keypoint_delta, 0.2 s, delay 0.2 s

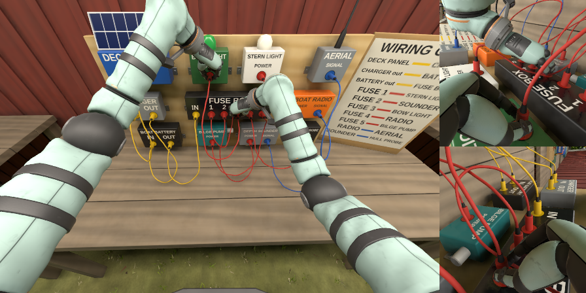R 68 334 522, 5 76 65, -100 6 1, 1, tips 15 30 104, 14 49 105, 6 38 53. L -32 190 521, -11 77 63, -98 -19 5, 1, tips 17 -30 104, 13 -49 105, 6 -37 52. Base. Head 0 36. Camera 562, 0 69 72, 100 0 0

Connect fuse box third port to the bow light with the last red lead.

R504503503501502499487501499t498493500i499507500m499499506 L489502503515505500524501500t500501500i501498500m500500501 B500500500 E499499
